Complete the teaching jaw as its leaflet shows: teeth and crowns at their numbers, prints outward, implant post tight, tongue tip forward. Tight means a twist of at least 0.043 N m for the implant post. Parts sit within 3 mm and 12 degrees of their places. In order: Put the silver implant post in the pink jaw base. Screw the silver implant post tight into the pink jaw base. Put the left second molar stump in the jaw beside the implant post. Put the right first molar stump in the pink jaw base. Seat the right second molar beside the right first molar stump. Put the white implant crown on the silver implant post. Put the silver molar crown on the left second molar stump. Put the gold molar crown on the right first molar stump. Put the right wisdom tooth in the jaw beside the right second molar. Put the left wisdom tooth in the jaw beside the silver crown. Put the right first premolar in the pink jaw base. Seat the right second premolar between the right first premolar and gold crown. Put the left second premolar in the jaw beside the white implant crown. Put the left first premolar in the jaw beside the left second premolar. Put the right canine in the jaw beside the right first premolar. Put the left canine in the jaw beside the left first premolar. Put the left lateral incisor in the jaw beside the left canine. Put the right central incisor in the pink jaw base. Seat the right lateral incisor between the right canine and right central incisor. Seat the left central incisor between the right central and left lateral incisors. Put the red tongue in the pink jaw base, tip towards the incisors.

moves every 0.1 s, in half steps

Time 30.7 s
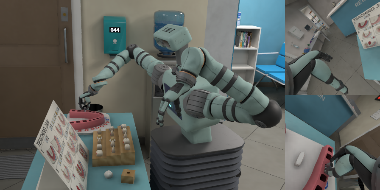C519 R421667680500600501404500528013t513522604i513558605m505536563e491588718 L526596477500600500569500573081t513510603i518411604m503410605e604592483

R500496503497454500500
R500496503499480501500
R500498503
hold
hold
hold
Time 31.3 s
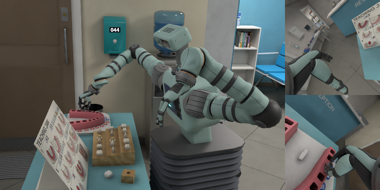C519 R421667680499600500401499514013t513522604i513558605m505536563e495589720 L525596477500600500569500573081t513510603i518411604m503410605e604592483

hold
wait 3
Rt500505500i500494500
hold
Ri500494500
Rt500499500i501494500
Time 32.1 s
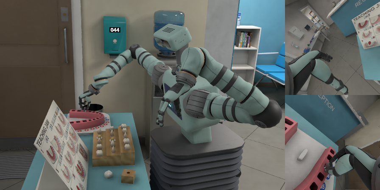C519 R421667680499600500401499515007t513524605i513552606m505536563e495589720 L526596477500600500569500573081t513510603i518411604m503410605e604592483

Ri501494500
R501498501i501494500
Rt500507499i501494498m500500499
Rt501513497i502489495m500500497
Rt501518494i502484492
Rm500500497
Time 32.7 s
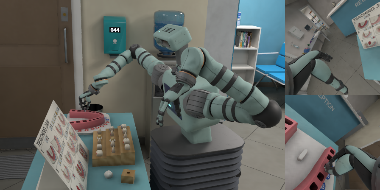C519 R421668681499600500401499515005t513525604i513549605m505536560e495589720 L525596477500600500569500573081t513510603i518411604m503410605e604592483

R503496500500512500500i503483493m500500497
R503496500500538500500t501516495e475492483
R503496500500564500500i503484494m500500497
R503496500500586500500
R503496500501600499500e430492443
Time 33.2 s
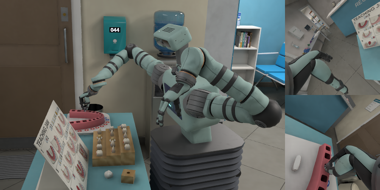C519 R421668681500600500417500556005t512526604i513549605m505537557e487588715 L525596477500600500569500573081t513510603i518411604m503410605e604591483

R500496500501604499500m500500498
R500496500501604499500
R501496499501604501500
R501496499501604501500m500500498
R501496499501602499500
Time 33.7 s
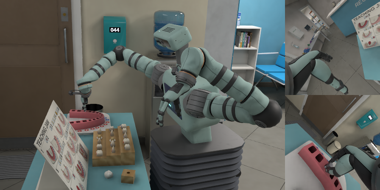C519 R421668681500600500502500600005t510526604i513549605m505537555e471589699 L525596477500600500569500573081t513510603i518411604m503410605e604591483

R501496499500602500500t505517495m500501498
R501496499500604500500
R501496499500604500500
R499496499500602500500
R499496499500602500500
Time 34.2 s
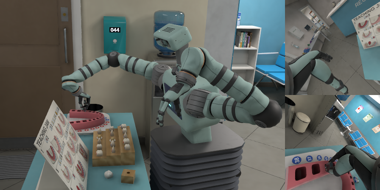C519 R421668681501600500584499554004t511527604i513550606m505538553e464596690 L526596477500600500569500573081t513510603i518411604m503410605e604591483

R500496500500604503500
R500498500500604503500t504514495
R499498501499602501500
R499496501499602501500
R500496503499604501500
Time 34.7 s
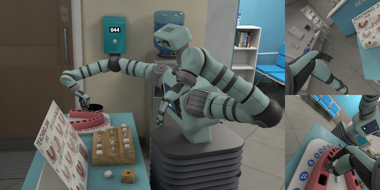C519 R421668680500600501592500460004t513528604i513551606m505538553e467604697 L526596477500600500569500573081t513510603i518411604m503410605e604591483

R500498503499604501500
R500498503499604501500e552496565
R500496503499604501500
R500496503499606501500
R500496503499590501500
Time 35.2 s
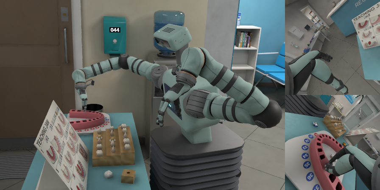C519 R421668680501600501517501401004t514527604i513550606m505538553e482603714 L526596477500600500569500573081t513510603i518411604m503410605e604592483

R502494504497562503500
R500496503497536503500
R500496503499516501500
hold
hold
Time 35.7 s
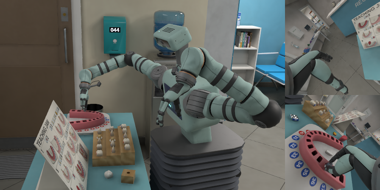C519 R421668680501600500486500401005t514527604i513550606m505538553e488600719 L525596477500600500569500573081t513510603i518411604m503410605e604592483

Rt500511496i502487495
R500496503501498501500t500504499i501495499
Rt500499500i500501500
Rt500499500i500501500
Rt500498500i500501500
R501496501500496500500t500497500i500501500
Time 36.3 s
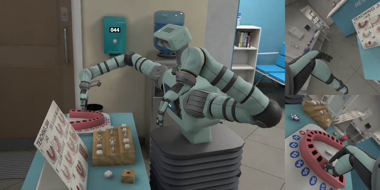C519 R421668681500600500486500401007t514525604i513553606m505538553e488600719 L526596477500600500569500573081t513510603i518411604m503410605e604592483

R501496501500476500500t500494500i500506499m500500501
R503498500500450500500t499496500m500500502
R503498500500424500500t499498500m500499506
R500498500500406500500i499501500m500500505
R501498499500398500500m500500505
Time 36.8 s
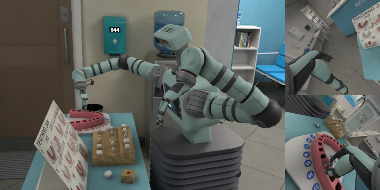C519 R421668681500600500540500408014t513521604i513559605m505537557e478605711 L525595477500600500569500573081t513510603i518411604m503410605e604592483

R503496497500396500500i500499500m500500504
R503494497503396500500m500499503
R501494499503396500500m500500503e453482429
R501496499503398500500
R503496500503396500500m500500501
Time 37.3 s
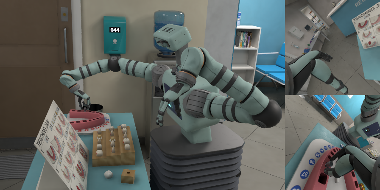C519 R421668681499600499598501482014t513521604i513558605m505537562e465603694 L525596477500600500569500573081t513510603i518411604m503410605e604591483

R503496500503396500500
R503496500503396500500
R504498501501396499500
R501498501501396499500
R501496501500396500500
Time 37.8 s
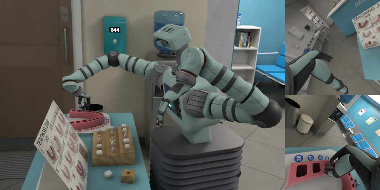C519 R421668681500600500568500574014t513521604i513558605m505536562e465594692 L525596477500600500569500573081t513510603i518411604m503410605e604592483

R503496500500398500500
R503498500500400500500
R501498501500400500500
R501496501500400500500
R501496501499400501500
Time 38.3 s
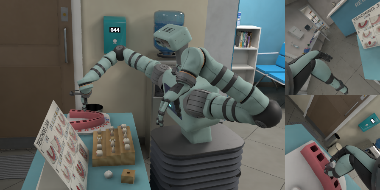C519 R421668680500600501476500597014t513521604i513558605m505536562e474587702 L526596477500600500569500573081t513510603i518411604m503410605e604592483

R503498503499398501500
R503498503500398500500
R501498501499400499500
R501496501497404500500
R502496504499428501500
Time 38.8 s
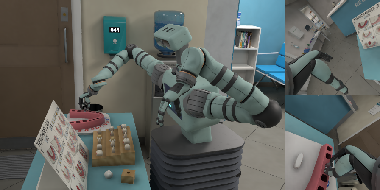C519 R421668680500600501406500535014t513521604i513558605m505536562e491588718 L526596477500600500569500573081t513510603i518411604m503410605e604591483

R502496504499456501500
R500498503497478500500
hold
hold
hold
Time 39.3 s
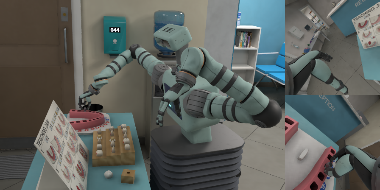C519 R421668681500600500401500514014t513521604i513558605m505536562e495589720 L525596477500600500569500573081t513510603i518411604m503410605e604591483

Rt500502500i500497500
Rt500504500i500495500
Rt500504500i500495500
Rt500504500i500495500
Rt500504500i500494500
Rt499499500i500494500
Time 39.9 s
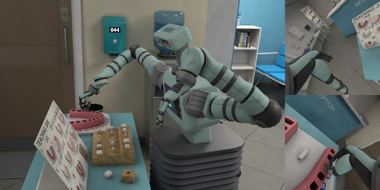C519 R421668681500600500401500514007t513525605i513552606m505536562e495589720 L525596477500600500569500573081t513510603i518411604m503410605e604591483

Rt499500500i500497500
Rt500506498i501493497
Rt501514496i502488495m500500497
Rt502518494i503484493
R503496500500504500500i503485494
R503496500500526500500m500500497
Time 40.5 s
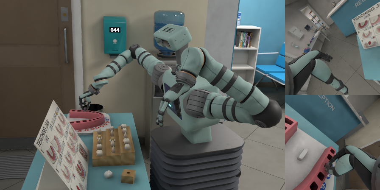C519 R421668681500600500401500515004t513526604i513549605m505537560e494589720 L525596477500600500569500573081t513510603i518411604m503410605e604591483

R501496499500552500500
R501496499500576500500m500500497e447490461
R501496499500594500500
R500496500501602501500t504516495m500500497
R500496500503604500500
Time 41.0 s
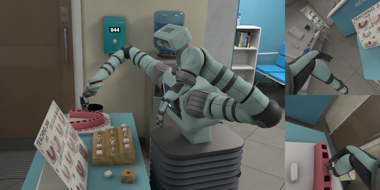C519 R421668681500600499437500578004t511526604i515549605m505537556e481587710 L525596477500600500569500573081t513510603i518411604m503410605e604592483

R500496500501604499500
R500496500500604500500t506517494m500501498
R500496500500604500500
R500496500501604499500
R499496499501602499500
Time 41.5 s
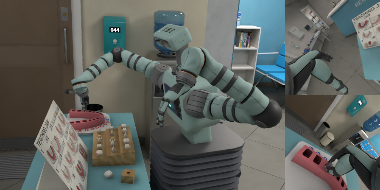C519 R421668681500600500531500595005t511526604i515549605m505538553e468591696 L526596477500600500569500573081t513510603i518411604m503410605e604592483

R499496499501602501500
R500496500501604501500t507515495
R499496501500604500500
R499496501499604501500
R499496501499604501500
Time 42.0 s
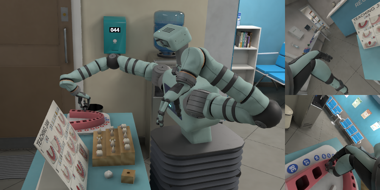C519 R421668680500600500596500527004t512528604i515551606m505538553e464599691 L526596477500600500569500573081t513510603i518411604m503410605e604592483

R500498503500604500500
R500498503500602500500
R500496506499602501500
R500498506499604501500
R502498504499604501500
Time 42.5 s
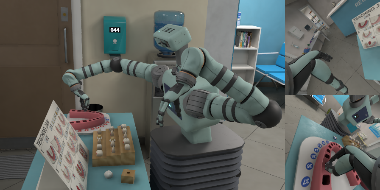C519 R421668680500600500576500435004t515528604i515551606m505538553e470606702 L525596477500600500569500573081t513510603i518411604m503410605e604592483

R502496504499604501500
R502496504499606501500
R503496503499600501500
R503496503497576500500
R503496503497550500500
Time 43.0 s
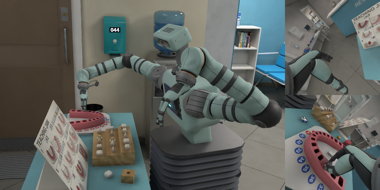C519 R421668680500600500497500400004t515528604i514551606m505538553e486602718 L526596477500600500569500573081t513510603i518411604m503410605e604592483

R501496501499524501500
R504494501499508501500t502513496i502482493
hold
R503496500
hold
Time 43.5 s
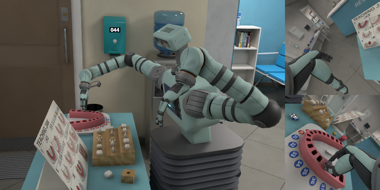C519 R421668680500600500486500401005t515527604i516550606m505538553e488601719 L525596477500600500569500573081t513510603i518411604m503410605e604592483

hold
hold
hold
Rt503513496i500484494
R503496503500498500500t501505499i500494498
Rt500499500i500501500
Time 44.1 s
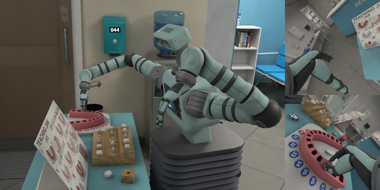C519 R421668680500600499486499401005t515527604i515551606m505538553e488601719 L525596477500600500569500573081t513510603i518411604m503410605e604592483

Ri501501500
Rt500498500i501501500
R503496500500496500500t500497500i500501500
R503496500500476500500t500495500i500504499
R503498500501450501500t499497500i499505499m500499504
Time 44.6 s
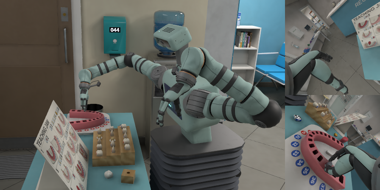C519 R421668681500600499494499400010t514524604i516554606m505538553e487602718 L526595477500600500569500573081t513510603i518411604m503410605e604592483

R501498501501424501500t499498500i498504499m500500505
R500498500501406499500i497502500m500500505
R501498499501398499500t499499500m500500505
R501496499501396499500m500500504
R503496497503396500500i499499500m500499504
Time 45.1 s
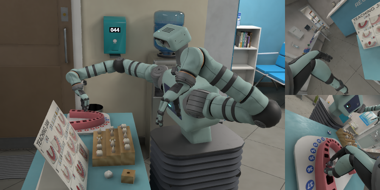C519 R421668681500600499572499431014t513521604i513558605m505537560e471607704 L525596477500600500569500573081t513510603i518411604m503410605e604592483

R503496497501396501500m500500502
R503494500503396500500
R503496500503396500500
R503496500503396500500
R501496501503396500500
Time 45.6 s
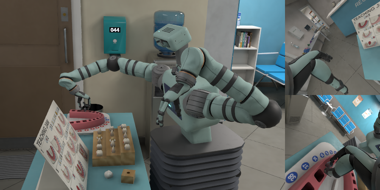C519 R421668681500600500598501522013t513521604i513557605m506537562e464601692 L525596477500600500569500573081t513510603i518411604m503410605e604592483

R501498501501396499500
R503498500501398499500
R503496500500398500500
R501496501500398500500
R503498503500398500500
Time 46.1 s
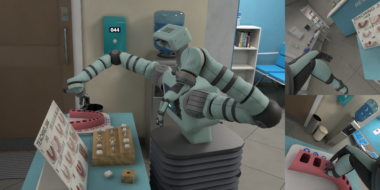C519 R421668681500600500534500594013t513521604i513557605m506537562e468592696 L525596477500600500569500573081t513510603i518411604m503410605e604592483

R503498503500398500500
R501496501499400501500
R501496501499400501500
R501498501500400500500
R501498501500400500500
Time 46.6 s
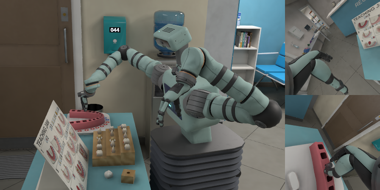C519 R421668681500600501440499580013t513521604i513557605m506537562e480589709 L526596477500600500569500573081t513510603i518411604m503410605e604592483

R501498501497400500500
R503496503497404500500
R502496504499426501500
R500496503499454501500
R500498503497480500500
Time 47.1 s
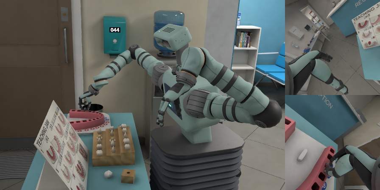C519 R421668680500600501401499516013t513521604i513557605m506537562e494589720 L526595477500600500569500573081t513510603i518411604m503410605e604592483

hold
hold
hold
R501496501500500500500t499502500i500497500
Rt499505500i500495500
Rt500505500
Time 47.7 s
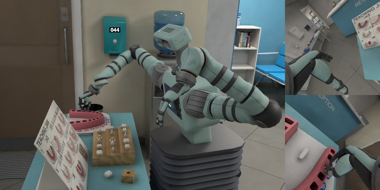C519 R421668681500600500401500514011t512523604i513555605m506537562e495589720 L525596477500600500569500573081t513510603i518411604m503410605e604592483

Rt500504500i500494500
Rt501499500i501494500
Rt500499500i501494500
R501498501t500503499i500497499
Rt501510498i502491497m500500499
Rt501516495i502486494m500500497
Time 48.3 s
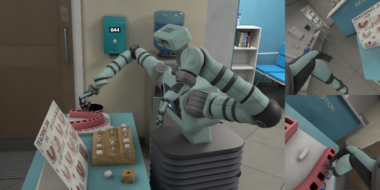C519 R421668681500600500401500514006t513524604i513550606m506537562e495589720 L525596477500600500569500573081t513510603i518411604m503410605e604592483

Rt502517495i503484494
R503496500500504500500i503484493m500500497
R503498500500526500500m500500497
R503498500500552500500e466494478
R501498499500576500500t502516495m500500497
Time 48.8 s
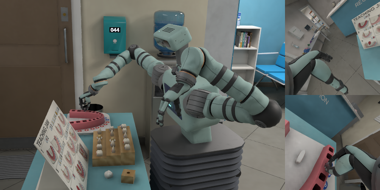C519 R421668681500600500406500534004t512526604i515549605m506537557e491589718 L526595477500600500569500573081t513510603i518411604m503410605e604591483

R501498499500594500500
R501498499500602500500
R501498499501604499500t505516495m500500498
R501498499503604500500e435500432
R501498499503604500500
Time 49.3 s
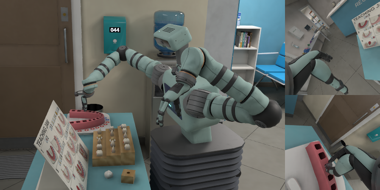C519 R421668681500600499472501596004t510526604i516549605m506537554e475589704 L525596477500600500569500573081t513510603i518411604m503410605e604592483

R500498500501604499500t506517495m500501498
R500498500500604500500
R499498499501602501500
R499498499501602501500t507516495i500485494
R499498501500604500500
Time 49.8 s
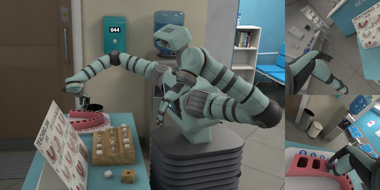C519 R421668681500600500565500576004t511527604i515550605m506538553e466595693 L526596477500600500569500573081t513510603i518411604m503410605e604592483

R499498501500604500500
R499498501500604500500
R499498501500604500500
R500498503500602500500
R500500503500604500500
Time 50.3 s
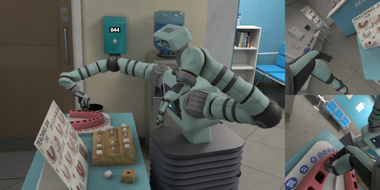C519 R421668680501600500599499488004t515528604i513551606m506538552e464603693 L526596477500600500569500573081t513510603i518411604m503410605e604592483

R502500504499604501500
R502498504500604503500t501513495
R502498504500604500500
R502498504499604501500
R502498504499604501500
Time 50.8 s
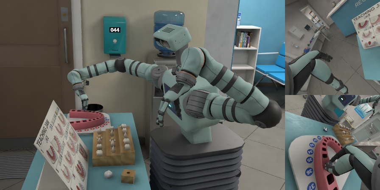C519 R421669680500600501545501411004t515528604i513551606m506538552e477607710 L525596477500600500569500573081t513510603i518411604m503410605e604592483

R502498504499600501500
R503498503497578500500
R503498503497550500500t500514495
R501498501499524501500i503482493
hold
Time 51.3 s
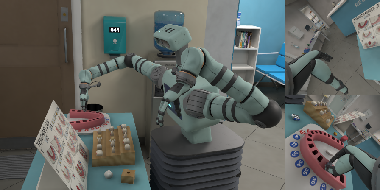C519 R421669680500600500486500401004t515527604i513550606m506538552e488602719 L525596477500600500569500573081t513510603i518411604m503410605e604592483

hold
Rt500511497i502487496
Rt500504499i501496499
Rt500499500i500501500
Rt500499500i500501500
Rt500498500i500501500
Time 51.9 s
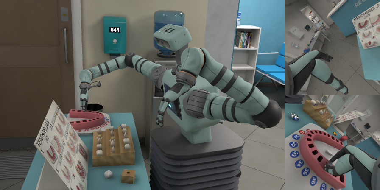C519 R421669680500600500486500401007t515526604i513553606m506538552e488602719 L525596477500600500569500573081t513510603i518411604m503410605e604592483

R501498501500494500500t500498500i500502500
R501498501500474500500t500495500i500505499m500500501
R501498501500450500500t499496500i500505499m500500502
R501498501500424500500m500499506
R501498499500406500500t499499500i500501500m500500505
